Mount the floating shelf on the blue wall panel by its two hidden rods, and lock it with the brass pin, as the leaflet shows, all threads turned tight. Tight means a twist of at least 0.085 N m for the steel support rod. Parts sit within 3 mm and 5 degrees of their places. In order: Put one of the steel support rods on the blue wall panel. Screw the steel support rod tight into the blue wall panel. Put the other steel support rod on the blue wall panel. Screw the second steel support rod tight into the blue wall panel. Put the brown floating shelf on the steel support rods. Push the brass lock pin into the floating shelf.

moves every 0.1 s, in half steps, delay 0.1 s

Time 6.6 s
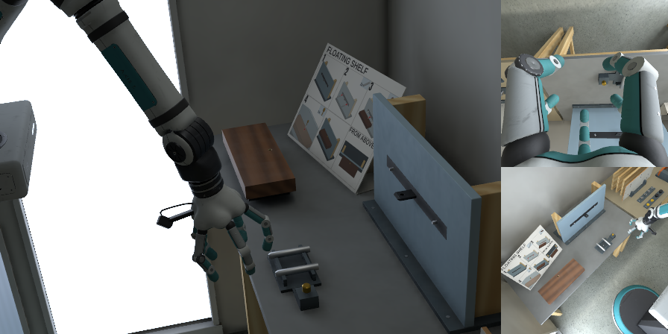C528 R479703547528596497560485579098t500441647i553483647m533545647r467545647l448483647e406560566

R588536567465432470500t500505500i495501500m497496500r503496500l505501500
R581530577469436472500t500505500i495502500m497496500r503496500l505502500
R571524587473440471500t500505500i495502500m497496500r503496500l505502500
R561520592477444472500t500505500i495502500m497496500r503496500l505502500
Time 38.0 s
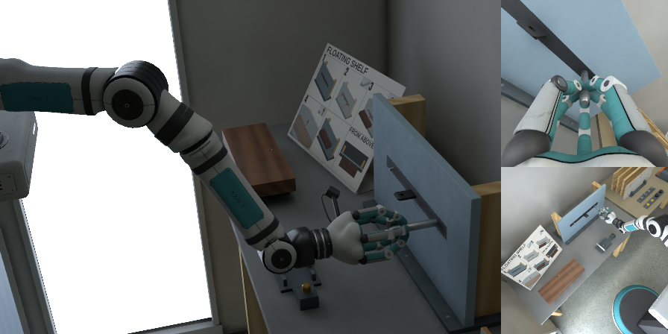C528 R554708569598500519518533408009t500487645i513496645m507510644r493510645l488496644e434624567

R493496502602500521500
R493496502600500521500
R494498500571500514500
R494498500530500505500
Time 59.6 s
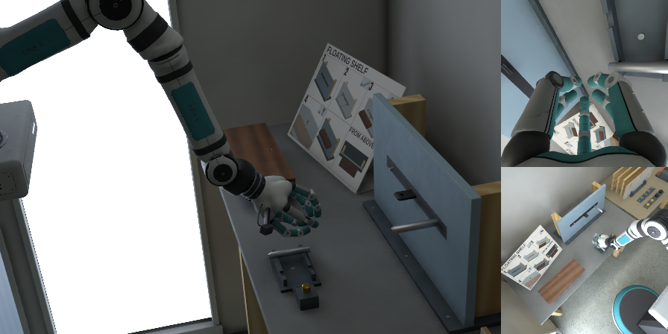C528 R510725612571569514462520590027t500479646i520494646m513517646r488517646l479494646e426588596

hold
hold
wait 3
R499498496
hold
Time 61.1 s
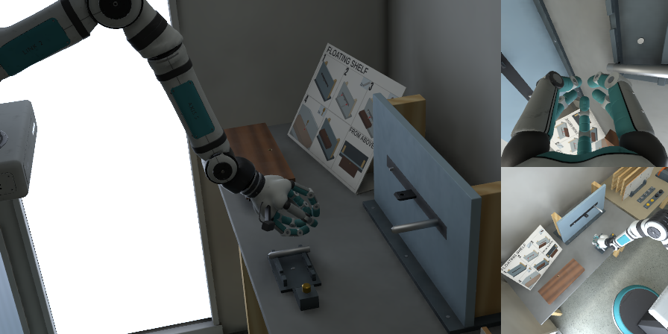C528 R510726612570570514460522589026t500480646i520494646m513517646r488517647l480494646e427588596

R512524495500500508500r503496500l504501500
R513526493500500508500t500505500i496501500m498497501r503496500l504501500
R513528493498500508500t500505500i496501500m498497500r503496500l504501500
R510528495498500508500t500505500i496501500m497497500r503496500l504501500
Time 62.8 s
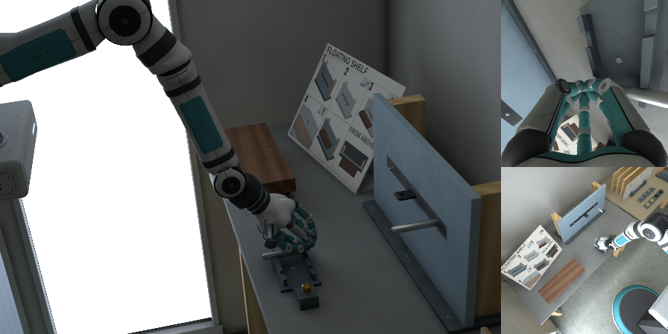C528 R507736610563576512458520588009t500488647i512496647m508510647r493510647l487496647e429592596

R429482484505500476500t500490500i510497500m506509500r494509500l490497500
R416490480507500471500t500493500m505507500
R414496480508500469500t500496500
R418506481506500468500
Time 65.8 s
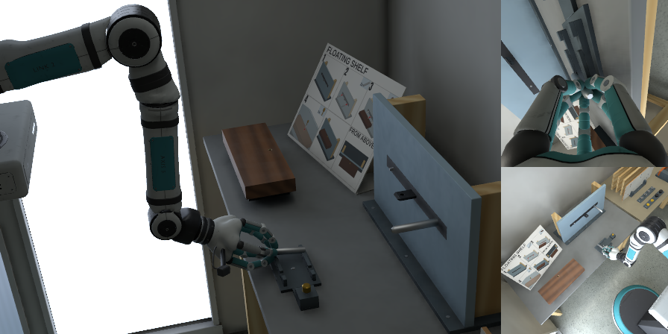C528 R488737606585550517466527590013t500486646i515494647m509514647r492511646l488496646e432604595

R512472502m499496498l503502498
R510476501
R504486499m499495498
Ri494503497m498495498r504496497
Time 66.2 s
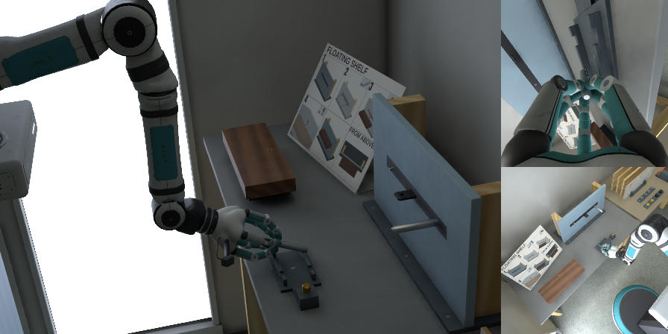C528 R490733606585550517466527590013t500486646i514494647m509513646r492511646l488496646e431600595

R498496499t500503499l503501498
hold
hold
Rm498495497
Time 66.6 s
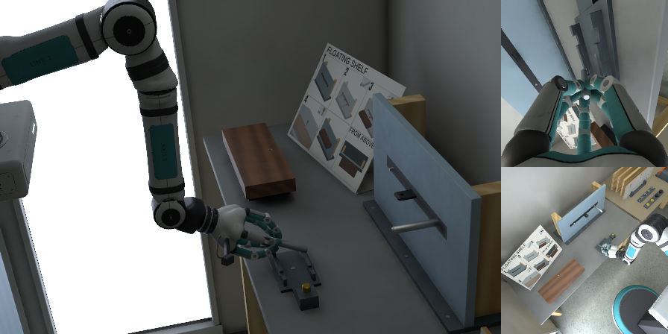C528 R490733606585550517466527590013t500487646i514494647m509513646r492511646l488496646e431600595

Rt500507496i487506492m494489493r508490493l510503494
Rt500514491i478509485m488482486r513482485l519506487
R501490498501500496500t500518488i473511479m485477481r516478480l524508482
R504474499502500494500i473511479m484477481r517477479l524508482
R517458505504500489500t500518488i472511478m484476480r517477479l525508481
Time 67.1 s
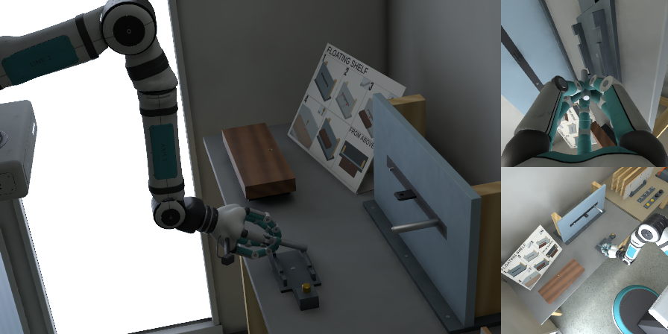C528 R491731607586548517467527590010t500488645i513494646m508512645r493510645l490497645e431599595

R536446513503500482500i471511477m484476479r518476477l525508480
R554446523505500476500t500519487i471512477
R569454534507500471500
R576462540505500470500
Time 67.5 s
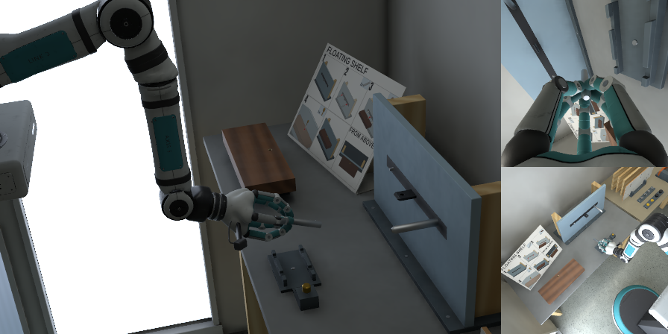C528 R502720612593533519471529591010t500488645i513494646m508512645r493510645l490497645e430598597

R579462541505500470500
R579460541507500471500
R578462539507500471500
R575466536506500473500
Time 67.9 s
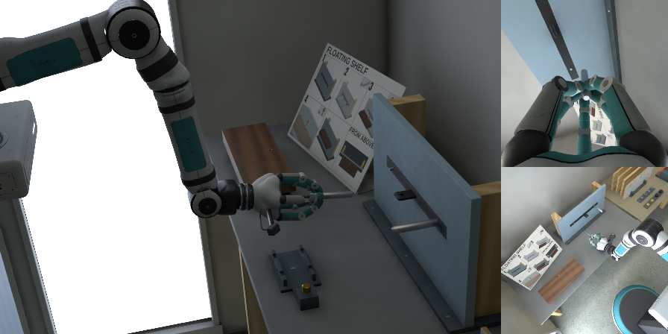C528 R520711621597511520478531592010t500488645i513494646m508512645r493510645l490497645e431606602

R568472530505500478500
R556480522502500486500
R543490511
R526496504501500498500
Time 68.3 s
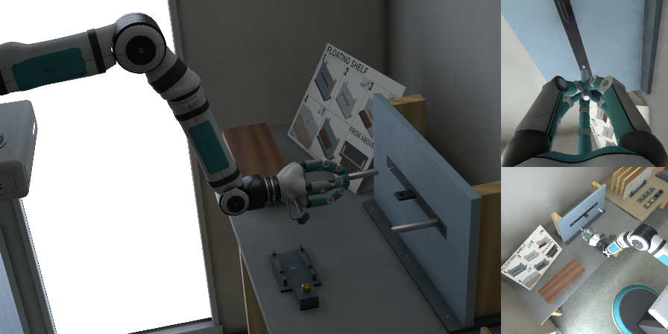C528 R533707627598500520481531593010t500488645i513494646m508512645r493510645l490497645e432614604

Ri471513476m483476479
hold
hold
hold
hold
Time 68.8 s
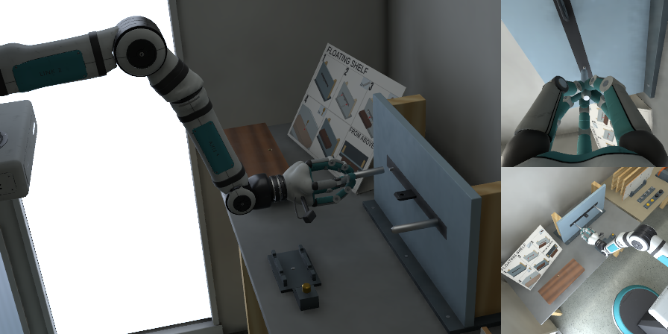C528 R535707627598500520481531593010t500488645i513495646m508512645r493510645l490497645e432614604

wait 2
R505496497499500502500
R509494497498498506500
R511492497500498506500
R511494499
hold
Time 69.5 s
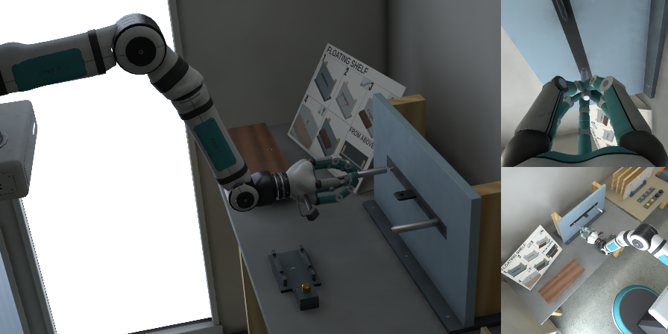C528 R537707627598504521479531593010t500488645i513495646m508512645r493510645l490497645e432613603

hold
hold
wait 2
Ri471514475r518476476l525508481
hold
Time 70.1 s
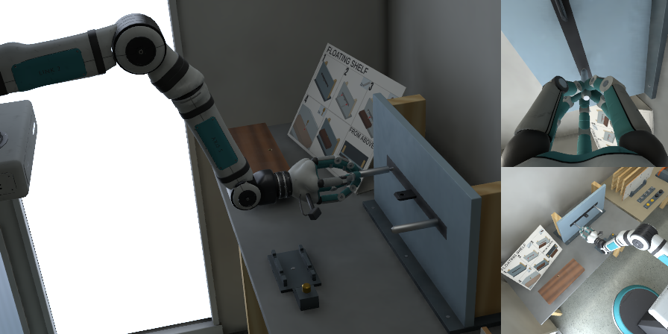C528 R538707627598504521479531593010t500488645i513495646m508512645r493510645l490497645e432613603

hold
R503498497500502500500
R507498498
R508498500500502500500
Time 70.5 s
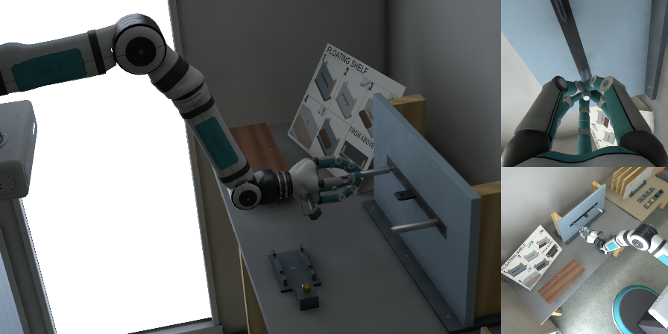C528 R538707627598504520480531593010t500488645i513495646m508512645r493510645l490497645e432613603

R508496500
R504496499
hold
R503498499500500500500
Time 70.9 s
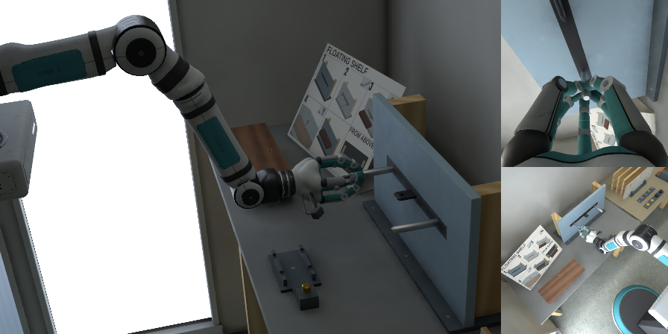C528 R539707627598504519480531593010t500488645i513495646m508512645r493510645l490497645e432614604

hold
R503496499506500502500
R503498497541500509500
R501498496579500514500
R501498496597500518500i471515475m484475479r519476476
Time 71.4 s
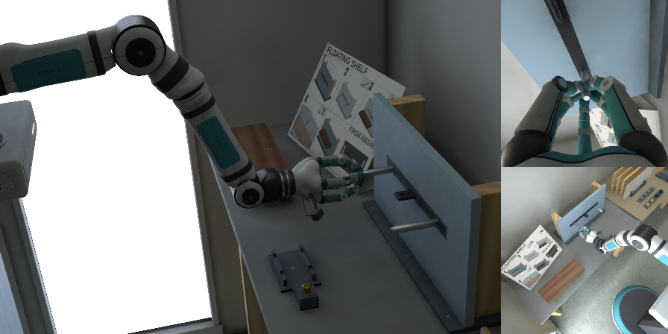C528 R540707627598504520479510597010t500488645i513495646m508512645r493509645l490497645e432614603

R503500497603500519500
R503500497602500521500
R503500497600500521500
R503502499601500519500
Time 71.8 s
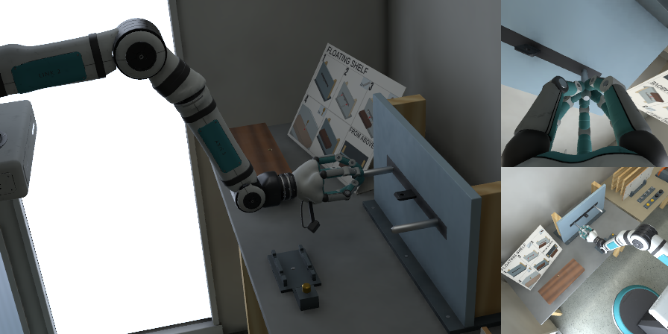C528 R540707627597503523484439577010t500488645i513495646m508512645r493510645l490497645e433615602

R503502499603500519500
R503502499602500521500
R502500501604500522500
R502500501607500520500
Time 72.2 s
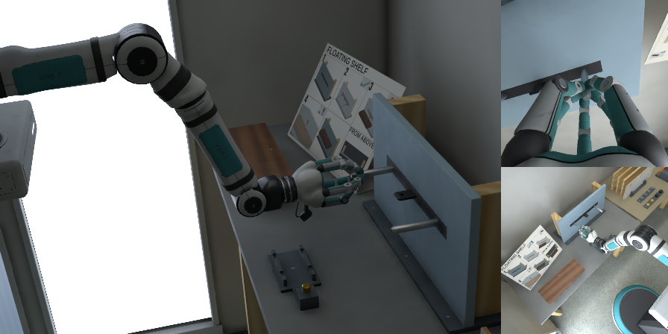C528 R540708627597499523496401513010t500489645i513495646m508512645r493510645l490497644e433618602

R501500503607500521500
R501500503606500522500
R501500503606500522500
R501498503607500520500t500518488m483475478l524507482
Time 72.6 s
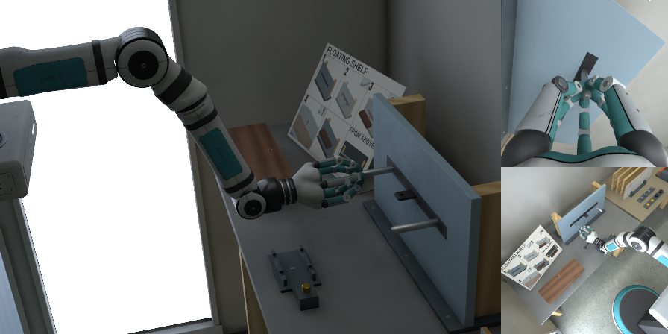C528 R540708627598497521511422439010t500489645i513495646m508512645r493510645l490497644e433620603

R501498503607500520500
R501498503607500520500
R501496503607500520500
R501496503606500522500
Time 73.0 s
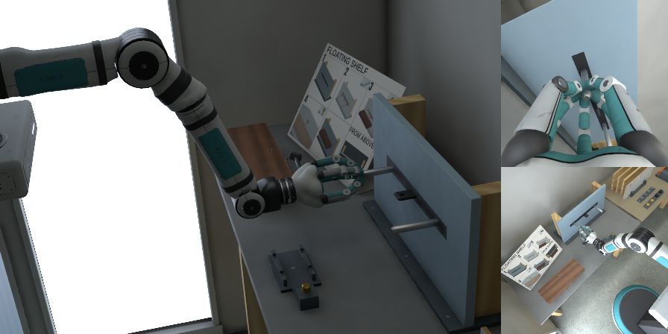C528 R540708628598496518518491402010t500489645i513495646m508512645r493510645l490497645e432620605

R501494503606500522500
R502494501607500520500
R502494501607500520500
R502494501605500520500
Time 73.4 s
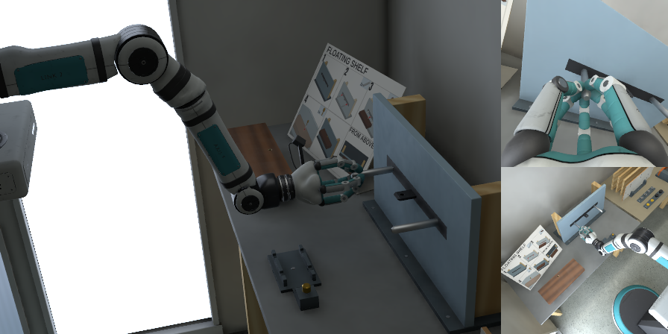C528 R540708628599498516513565425010t500489645i513495646m508512645r493510645l490497645e432618606

R503494499603500519500
R503494499579500516500i470515474r520476475
R503496499539500508500
R503496499
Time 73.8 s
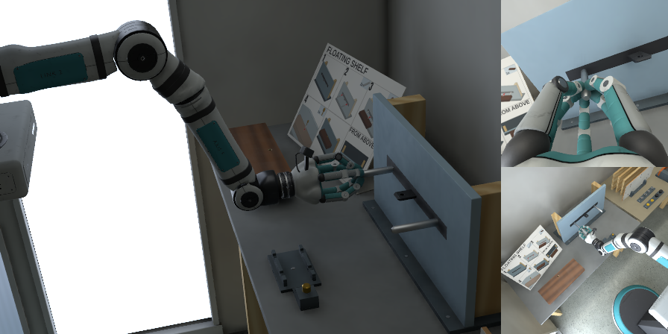C528 R540707628599501515502598479010t500489645i513495646m508512645r493510645l490497644e432617606

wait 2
Rt500509494i483509488m491486490r511487489l513504492
R503496499498500499500t500501500i499500500m500499500r500499500l501500500
R503496499492500500500t500499500i501500500m500501500r500501500l499500500
R504496499480500496500
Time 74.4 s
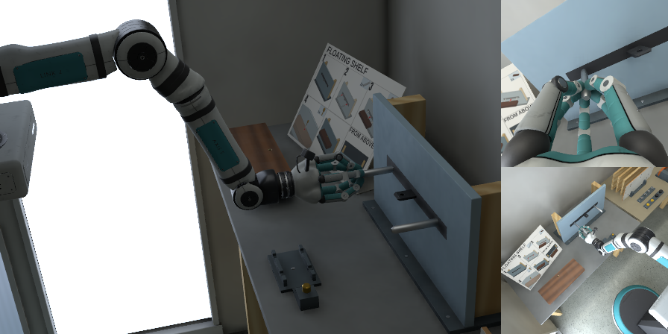C528 R539707628599501515502598479012t500487645i514494646m509513646r492511646l489496645e432616606

R504498499449498490500t500499499i500500499m500500499r500500499l500500499
R505498497416496487500i500500499m501500499r500500499l499500499
R503496497400496484500t500495500i504499500m503503500r497504500l495498500
R501496496397496483500t500491501i507498500m506505500r495508500l490497501
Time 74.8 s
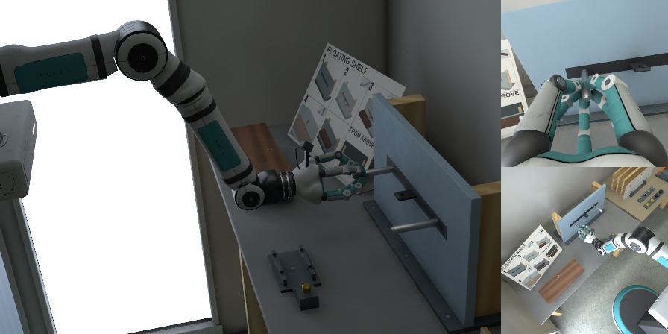C528 R541707628599501516510578438015t500486645i516494646m509515646r491512645l488496645e432617605

R501498496397496481500i506499501m505505501r495509501
R503498497397496481500t500496501m502502501r497505501l494498502
R501500496397498481500t500499501r499501501
R501500496397498481500
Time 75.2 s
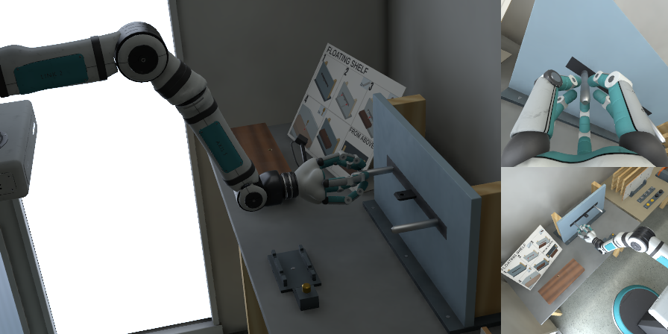C528 R542707628598500518518510402031t500478646i521493646m514519646r486520646l479493646e432618604

R501500496397498481500
R499498497398498479500
R497498497398498479500
R499498497399500481500t500499500
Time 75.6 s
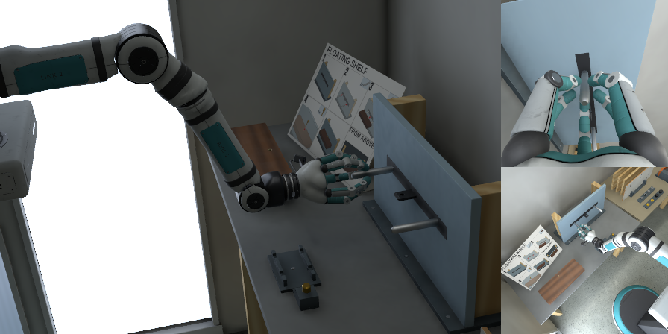C528 R542707628598500519515436424030t500477647i522493647m513519647r487519646l478493647e433618604

R499496497399500481500
R498496499398500479500
R499498497398500479500
R499498497397500481500
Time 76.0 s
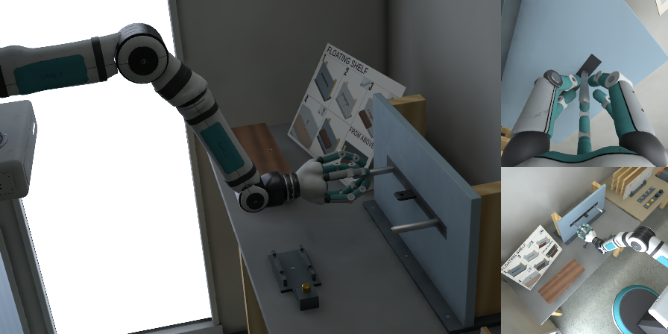C528 R542707628598500519502400490031t500477647i522493647m513519647r487519646l478493647e433618604

R499498497397500481500
R497498497398500479500
R497498497398500479500
R499496497397500481500
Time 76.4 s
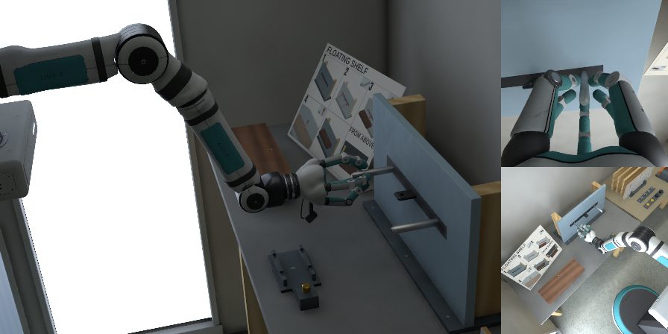C528 R542707628598500519488423563031t500477647i522493647m513519647r487519646l478493647e433618604

R498496499397500481500
R498498499398500479500
R499498497400500479500
R499498497399500481500
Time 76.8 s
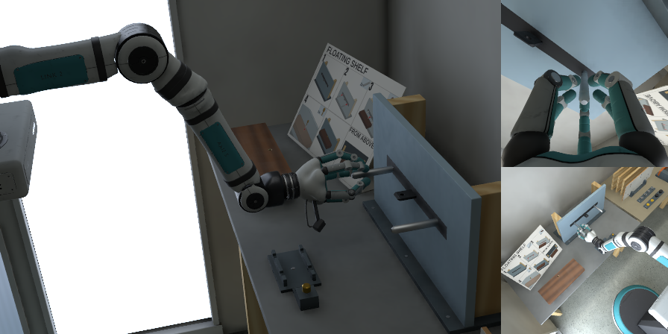C528 R542707628598500519481491598031t500477647i522493647m513519647r487519646l478493647e433618604

R499498497397500481500
R499498497398500479500
R499498497400498479500
R497498497429500486500
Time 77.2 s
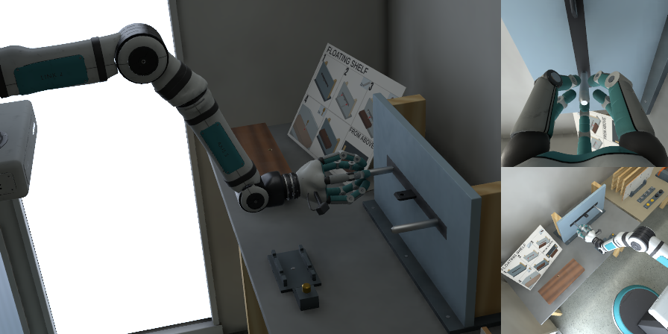C528 R542707628598500519485564576031t500477647i522493647m513519647r487519646l478493647e433618604

R497496497468500494500
hold
hold
R499498497503500499500t500501500i499500500m500499500l501500500
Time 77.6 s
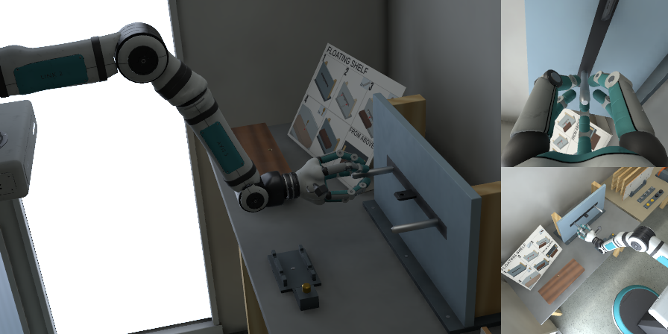C528 R542707628598501519488580558031t500477647i522493647m513519647r487519646l478493647e432618604

R499498497504500499500t500504500i496501500m498496500r502497500l504501500
R499498497506500502500t500507500i493502500m496494500r504494500l507502500
R499498497508500502500t500510500i490503500m494492500r506492500l510503500
R499498497516500503500t500505500i495502500m496496500r503496500l506502500
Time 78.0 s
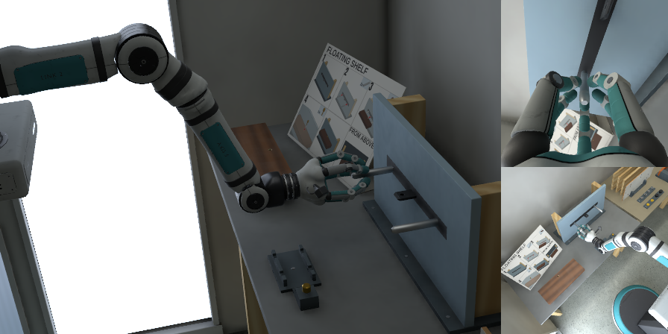C528 R542707628598500519488578561022t500482647i517494647m511515647r489515647l482494647e433618604

R499498497528500504500t500505500i494502500m496495500r503495500l506502500
R499498497557500511500t500504498i494502497m496495497r503496497l506502497
R499498497587500516500t500510494i485505490m491488490r509488491l515504490
R498498499598500520500t500515490i479507484m487483485r512483486l522506484
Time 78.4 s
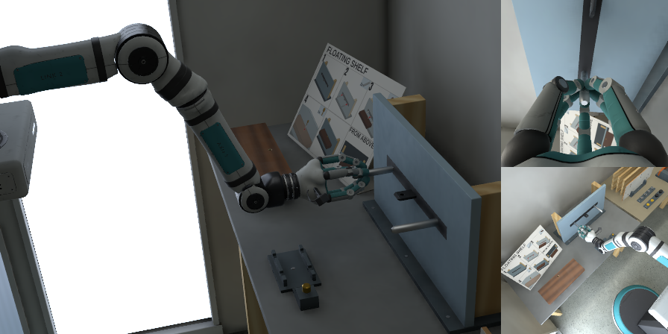C528 R542707628598500519484554583012t500486647i513495647m508511647r492512647l486496648e433618604

R496498499602500521500t500513492i481507487m489485487r510485488l519505487
R494498498602500521500t500514491i480508485m488483486r511483487l521506485
R494498498603502519500t500516490i477509483m486481484r513481485l524506483
R494498498603502519500
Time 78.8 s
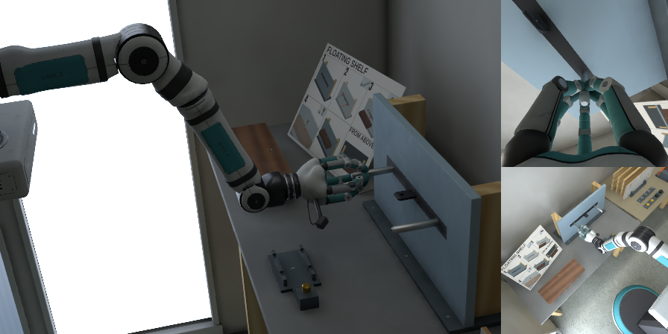C528 R542707628598500519481479596010t500487646i512496646m508510646r493511646l487496646e433618604

R494498498602500521500t500516489m486480483r513481484
R495498496600498521500
R495498496601500519500
R494498498603500519500t500517489i476509482r513480484l525506482
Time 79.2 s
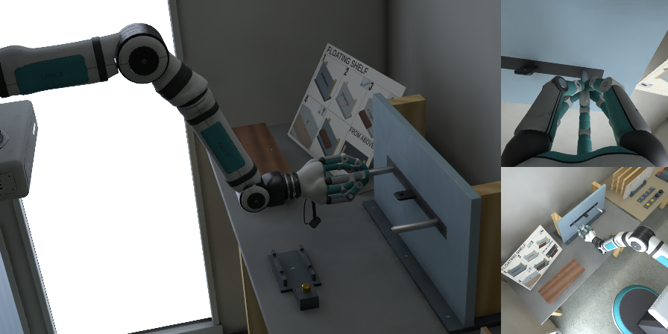C528 R542707628598500519490416554010t500487645i512496646m508510646r493511645l488496646e433618604

R494498498602500521500i475510481m485479482r514480483l526507481
R494498498602500521500t500518488i475510480m485479481r514479482l526507480
R494498498603500519500
R494498498603500519500
